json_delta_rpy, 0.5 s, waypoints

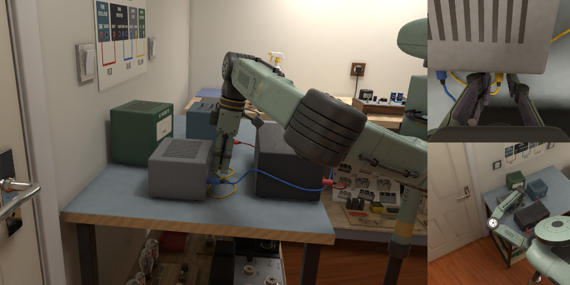R 600 -269 51, 13 -4 -99, -31 -95 0, 25. Base. Camera 845 551 386, -25 -92 -31, -97 25 4

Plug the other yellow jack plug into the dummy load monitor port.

{"arm": {"position": {"x": -3.9, "y": 27.5, "z": 56.5}, "rotation": {"roll": 0.2, "pitch": 2.1, "yaw": -1.2}, "grip": 0.54}}
